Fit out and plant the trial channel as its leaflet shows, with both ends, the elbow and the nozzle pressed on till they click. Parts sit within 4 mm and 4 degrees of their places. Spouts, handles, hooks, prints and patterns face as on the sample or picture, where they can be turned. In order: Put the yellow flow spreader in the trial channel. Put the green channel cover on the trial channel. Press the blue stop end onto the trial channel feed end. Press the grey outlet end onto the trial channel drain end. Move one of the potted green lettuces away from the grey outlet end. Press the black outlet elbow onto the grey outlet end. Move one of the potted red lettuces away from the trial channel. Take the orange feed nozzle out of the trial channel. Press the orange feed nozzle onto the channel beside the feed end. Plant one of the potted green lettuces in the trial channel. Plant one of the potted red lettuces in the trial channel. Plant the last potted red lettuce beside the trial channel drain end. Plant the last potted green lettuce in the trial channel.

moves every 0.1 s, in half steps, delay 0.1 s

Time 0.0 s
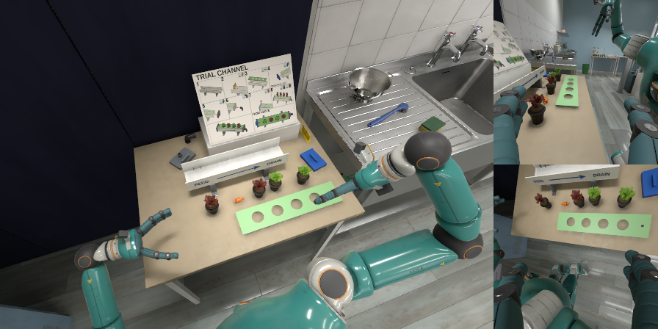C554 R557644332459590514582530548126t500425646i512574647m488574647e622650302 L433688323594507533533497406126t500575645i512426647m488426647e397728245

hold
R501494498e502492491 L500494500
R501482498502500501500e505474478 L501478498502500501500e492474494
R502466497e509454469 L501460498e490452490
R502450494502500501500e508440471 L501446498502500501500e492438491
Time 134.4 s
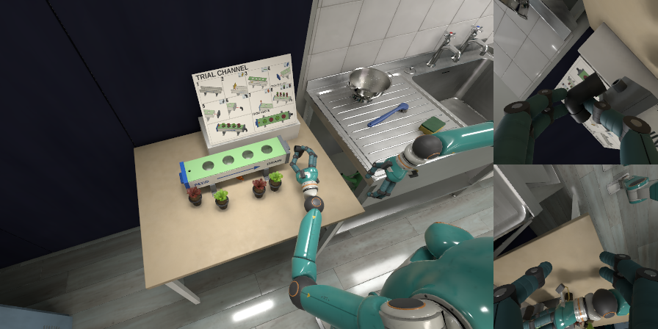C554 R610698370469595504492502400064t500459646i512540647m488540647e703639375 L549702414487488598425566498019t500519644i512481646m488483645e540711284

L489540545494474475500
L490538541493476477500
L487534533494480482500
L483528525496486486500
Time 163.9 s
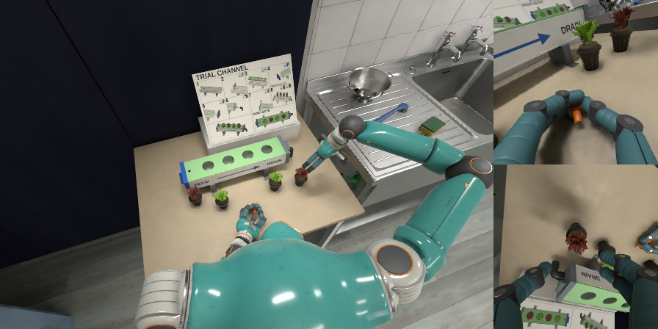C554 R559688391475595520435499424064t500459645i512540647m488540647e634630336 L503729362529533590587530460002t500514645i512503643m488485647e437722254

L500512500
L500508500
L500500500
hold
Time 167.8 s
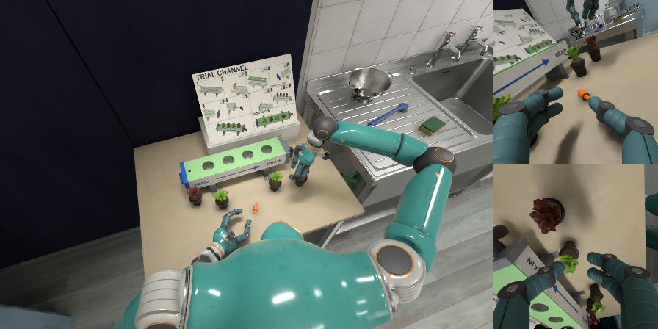C554 R540693384475597500501501400030t500476645i512523647m488523646e621636348 L489721348558518580567544441034t500526646i512475647m488475647e405705248

R471520485501464496500 L463482501522530505500
R471518485502464497500 L463484501523530506500
R471518485502464497500 L463484501523528506500
R474520484504464495500 L465482503523528506500e478476511
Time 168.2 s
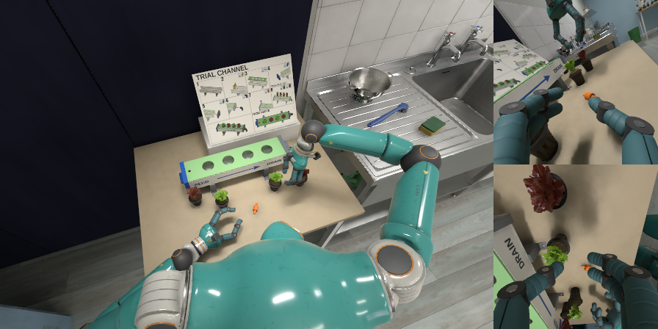C554 R534697380479598495528502404031t500475645i512523647m488524646e615639352 L481716348574508567551557436034t500526646i512475647m488475647e393695252

R474520484504464495500 L465482503525526507500e486484512
R473518486502464497500e469504516 L465484503527526508500e485484516
R472522483502462497500 L463484504527526508500
R473516486505462497500 L463482501527524508500
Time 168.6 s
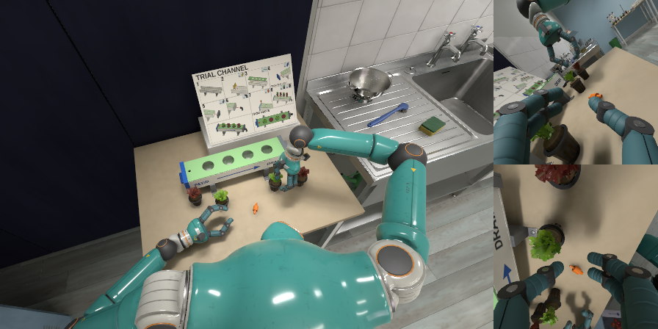C554 R528702377484598492553502415031t500475645i512523647m488524646e608641356 L473712349586502552535571439034t500526646i512475647m488475647e389690255

R473520486504464495500 L465484495528522510500
R473518486504464495500 L466482488528520512500
R473518486504464498500 L468484485528520512500
R473520486504464498500 L472486480527518514500
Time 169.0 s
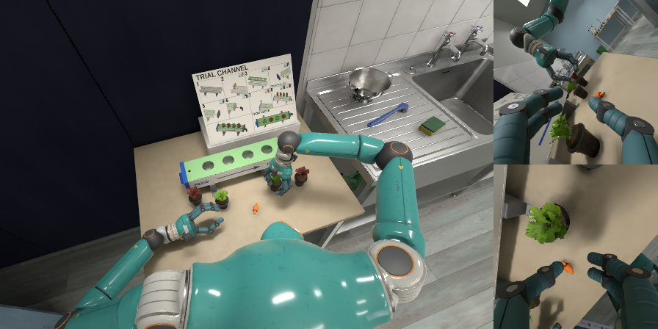C554 R522706374490599491575502434031t500475645i512523647m488524646e601643359 L466708347593500537519585451034t500526646i512475647m488475647e386686258

R470520486504464495500 L473486479529516515500
R469518488504464495500 L476486476530514517500
R472518488505464497500 L477488474530514517500
R472518488505464497500 L480488474530512517500
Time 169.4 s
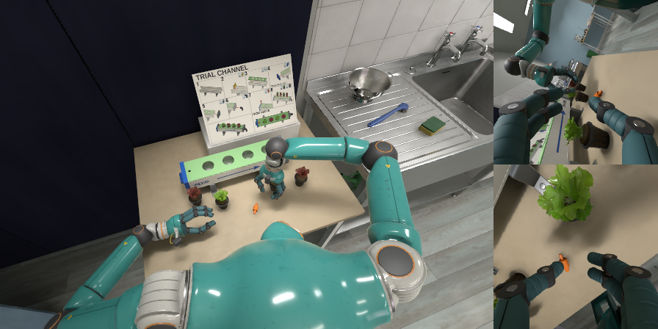C554 R516710371495600491590501457031t500475645i512523647m488524646e592645361 L460705342596505526503595470034t500526646i512475647m488475647e383682258

R470518489505464497500 L480488477529508515500
R470518489504464498500 L482488478523506513500
R470520489504464498500 L482490478517504511500
R473522489505466497500 L488494486
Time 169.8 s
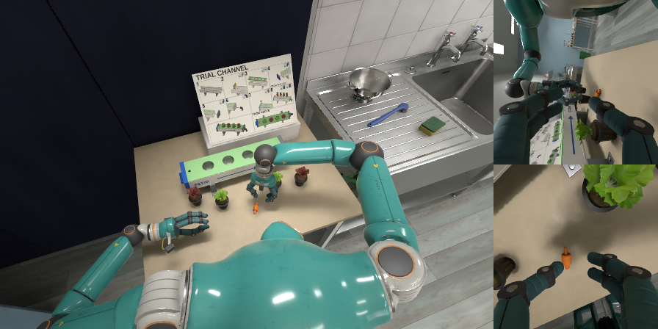C554 R510714369500600494599499483031t500475645i512523647m488524646e584646362 L456703336597511522491599489034t500526646i512475647m488475647e381677254

R476522491505468497500 L497498495
R482524493502474497500
R485526496501480498500 L502500501500500500500
R493518497503490500500
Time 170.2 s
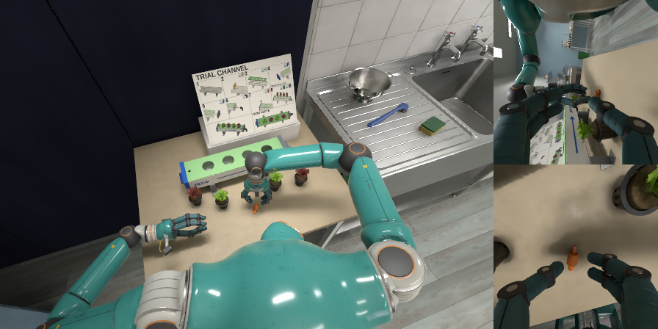C554 R505719367504600497600496505031t500475645i512523647m488524646e577648363 L455702335597512522490599491034t500526646i512475647m488475647e381675252

L500500500
R500502500500500500500
hold
R500500500
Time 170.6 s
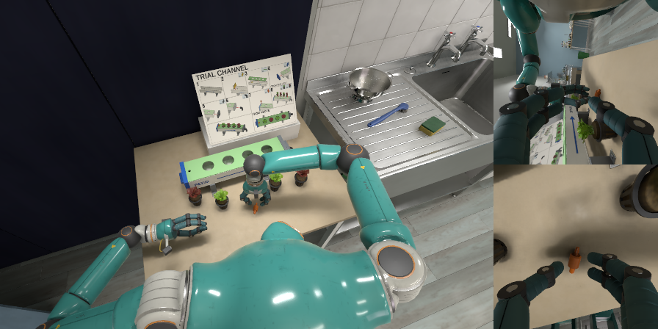C554 R504721367504600498600496508031t500475645i512523647m488524646e575650363 L455702335597512522490599491034t500526646i512475647m488475647e381675252

R500502500
R500518500
R498536499
R497540500
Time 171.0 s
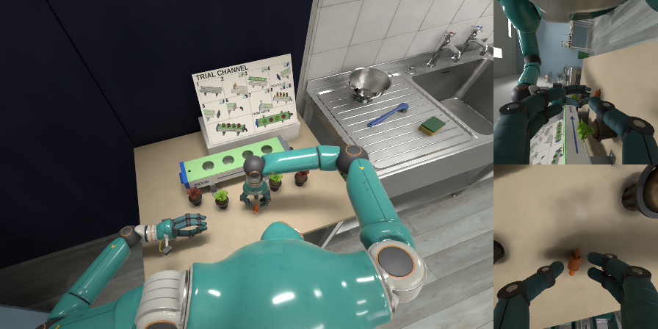C554 R504724367504600498600496508031t500475645i512523647m488524646e575651363 L455702335597512522490599491034t500526646i512475647m488475647e381675252

R499532502
R500520500
hold
hold
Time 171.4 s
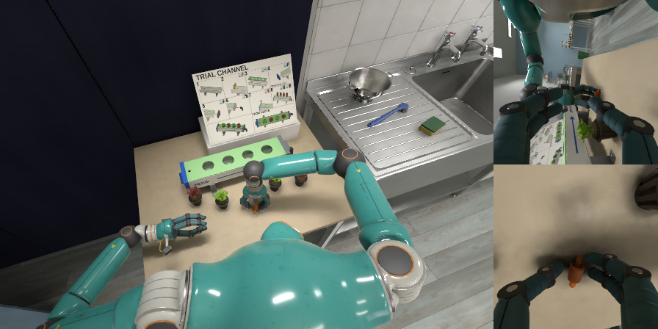C554 R504729367504600498600496508031t500476645i512523647m488524646e574654362 L455702335597512522490599491034t500526646i512475647m488475647e381675252

Rt500502500i500497500m500497500
Rt500504500i500495500m500496500
R500500500i500495500m500496500
Rt500504500i500495500m500495500
Rt500504500i500495500m500496500
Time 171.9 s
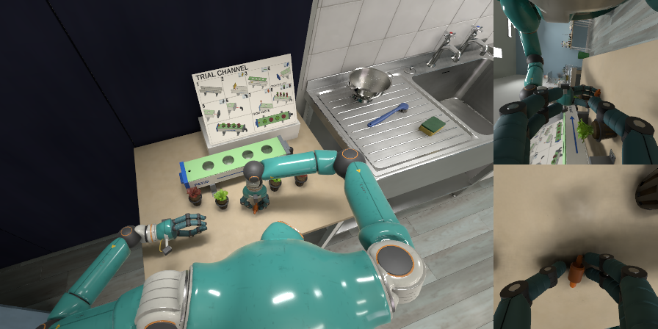C554 R504729367504600498600496508023t500479645i512519647m488520646e574655362 L455702335597512522490599491034t500526646i512475647m488475647e381675252

Rt500504500i500495500m500496500
Rt500504500i500495500m500495500
Rt500504500i500495500
Rt500499500i500495500m500495500
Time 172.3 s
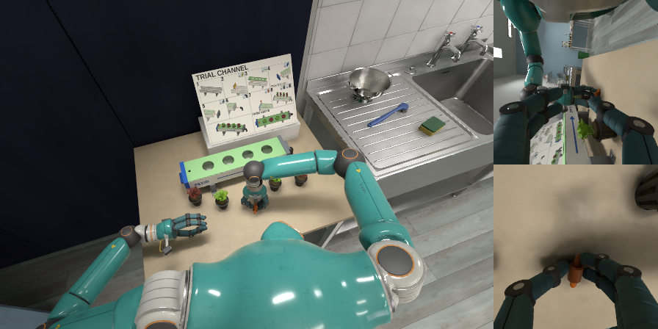C554 R504729367504600498600496508014t500483645i512514647m488515647e574654362 L455702335597512522490599491034t500526646i512475647m488475647e381675252

R500500500t500505498i500496498m500496498
Rt500522490i500484493m500484493
Rt500536478i500474486m500474486
Rt500538474i500471483m500470483
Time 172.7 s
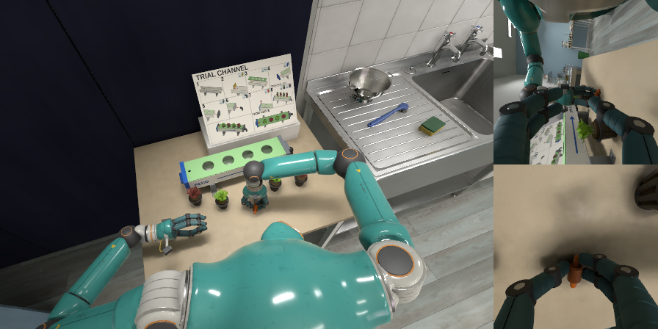C554 R504729367504600498600496508010t500485645i512511646m488513646e574654362 L455702335597512522490599491034t500526646i512475647m488475647e381675252

Rt500538474i500470482m500468482
R500498500t500537475
R500480500t500536475
R497460500500498503500
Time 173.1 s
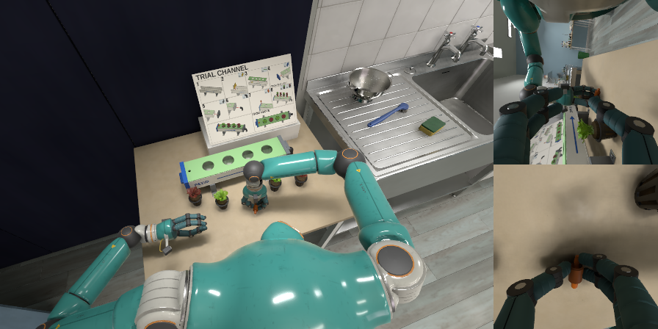C554 R504729367504600498600496508009t500486644i512511646m488513646e574654362 L455702335597512522490599491034t500526646i512475647m488475647e381675252

R490454503503490510500
R483462505502482520500
R478466508504478527500
R475468508506476528500
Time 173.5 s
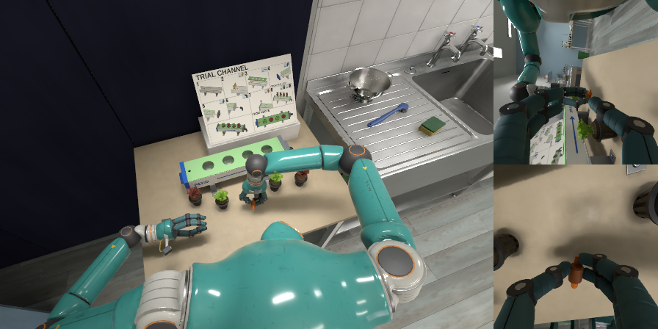C554 R501720368494600499598506517009t500486644i512511646m488513646e577650363 L455702335597512522490599491034t500526646i512475647m488475647e381675252

R473468509509476527500
R471470508509478527500
R470472509510478529500
R467472509513478528500
